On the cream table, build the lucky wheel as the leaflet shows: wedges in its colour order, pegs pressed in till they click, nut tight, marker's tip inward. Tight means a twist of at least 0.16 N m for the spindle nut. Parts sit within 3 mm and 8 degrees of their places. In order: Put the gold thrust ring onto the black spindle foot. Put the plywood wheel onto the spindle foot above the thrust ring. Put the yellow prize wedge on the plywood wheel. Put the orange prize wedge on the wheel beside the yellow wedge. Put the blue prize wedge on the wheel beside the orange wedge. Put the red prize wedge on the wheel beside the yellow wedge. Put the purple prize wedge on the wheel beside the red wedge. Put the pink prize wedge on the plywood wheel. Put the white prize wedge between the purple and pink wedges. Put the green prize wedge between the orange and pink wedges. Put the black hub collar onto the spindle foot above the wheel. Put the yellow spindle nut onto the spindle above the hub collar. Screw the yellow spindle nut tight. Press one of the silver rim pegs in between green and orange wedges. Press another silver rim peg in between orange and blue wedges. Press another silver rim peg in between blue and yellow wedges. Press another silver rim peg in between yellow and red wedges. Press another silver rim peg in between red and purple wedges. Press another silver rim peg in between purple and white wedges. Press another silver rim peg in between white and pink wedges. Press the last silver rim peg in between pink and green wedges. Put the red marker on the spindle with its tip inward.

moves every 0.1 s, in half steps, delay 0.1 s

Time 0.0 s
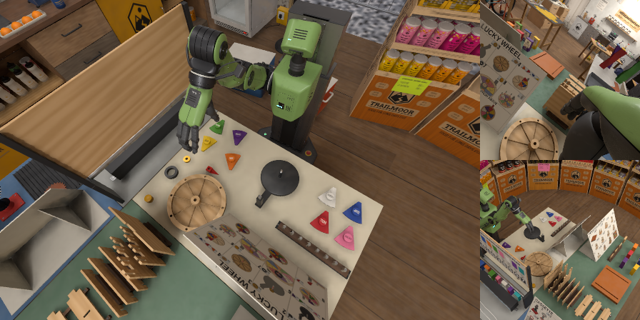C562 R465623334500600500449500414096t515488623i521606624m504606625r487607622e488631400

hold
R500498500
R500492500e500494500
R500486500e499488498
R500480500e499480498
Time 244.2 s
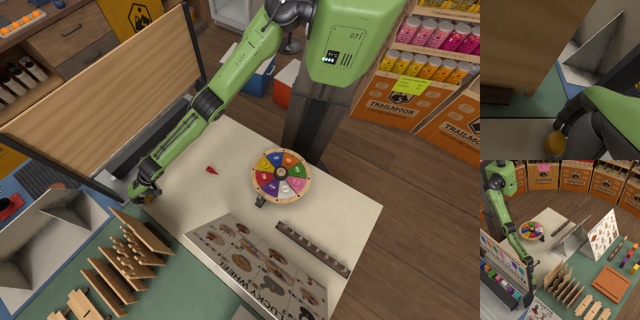C562 R389708315500600500404500471035t515519624i524571625m506569626r490540566e464633368

Rt500505500i500495500m500494500
Rt500505500i500495500m500497499
Rt500500499i500495500m500499499
Rt500503500i500499500m500497499
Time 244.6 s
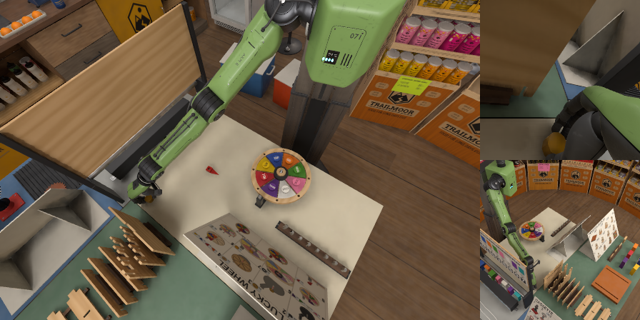C562 R389708315500600500404500471027t515522625i524565626m507564626r490540566e464633368

Rt501512498i499496499m500493498r500500499
Rt501520496i499494498m499490497r500500497
Rt502522494i498492497m499490496
R500492500500502500500t501522494i498490497m499488496r500500497
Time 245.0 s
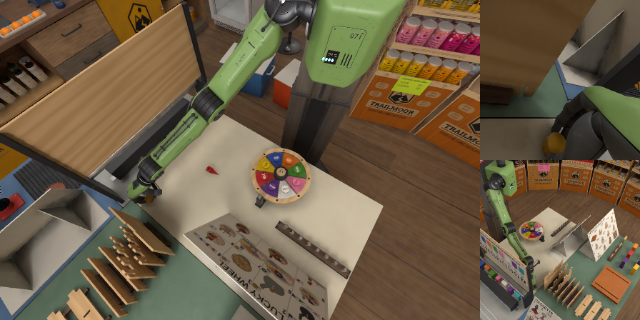C562 R389708315500600500404500471025t515523625i524564626m506563626r490540564e464633368

R502482500m500488495r500500497
R509474504502504501500i499489496
R520470505502504501500t501522494r500500497
R537476509500502502500
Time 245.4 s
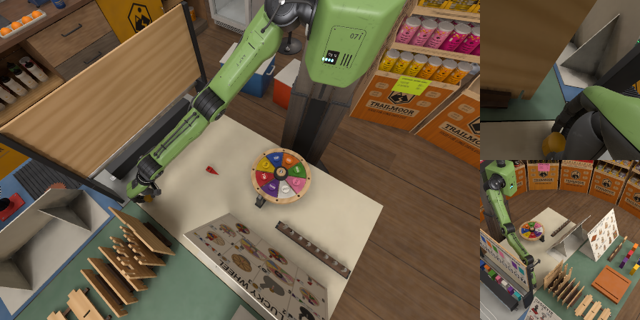C562 R390704315500600501404500473024t515524625i524563625m506563626r490540561e465636372

R553484514500500502500t502524493i498489497m499488495r500501497
R566488517500496502500
R576486516500494502500
R587486518500490502500r500501499
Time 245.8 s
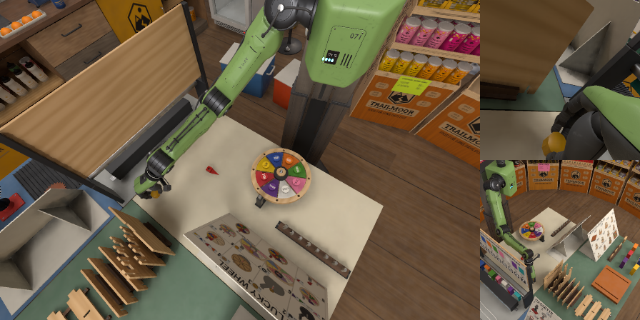C562 R400700318498600501404498473024t515524625i524563625m506563626r490541557e469646384

R593486518500488502500
R597486519500486500500
R600484520502484500500
R600484520502480500500
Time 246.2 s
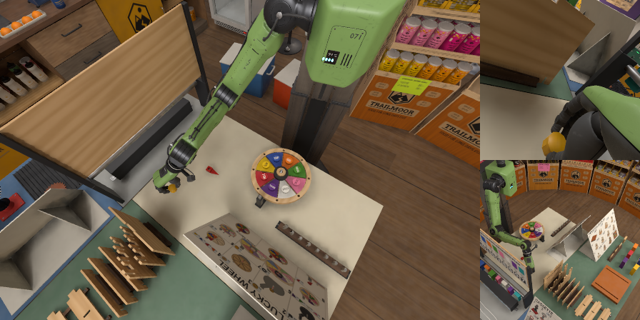C562 R419696323496600501407496465024t515524625i524563626m506563626r490542556e476653399

R600486520501478498500
R602486520501478498500
R600484520500476498500
R600484520500474498500
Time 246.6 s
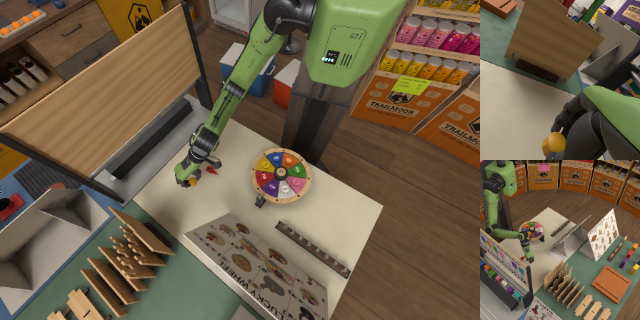C562 R440692328496600501413497451024t515524625i524563626m506563626r490542556e483658410

R602486520501474496500
R600486520501474496500
R597486519501474496500
R584488516501476496500
